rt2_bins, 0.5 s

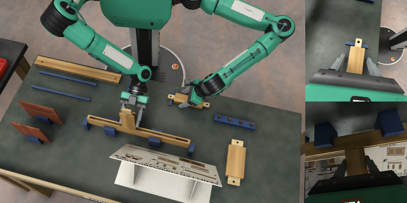R 632 34 133, 84 -13 -53, 15 99 -1, 58. L 436 253 19, -5 -56 -83, -99 13 -3, 69. Base. Camera 1111 188 1244, -47 -6 -88, -11 99 -1

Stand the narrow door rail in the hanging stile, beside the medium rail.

0 128 128 128 128 128 128 75 128 128 128 128 128 128 177 128 128 128
